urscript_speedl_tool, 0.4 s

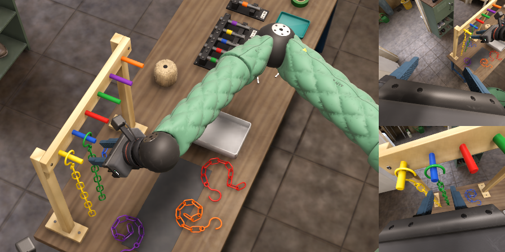R -208 1296 723, -71 62 34, 43 0 90, 41. L -278 1044 361, -38 68 63, 93 30 22, 110. Camera 1665, 0 85 52, 100 0 0

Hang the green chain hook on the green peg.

speedl(in_tool([0.027, 0.004, 0.040, 0.00, 0.00, 0.00]), a=5) # right
rq_move(159) # right
speedl(in_tool([0.002, 0.001, 0.000, 0.00, 0.00, 0.00]), a=5) # left
rq_move(0) # left
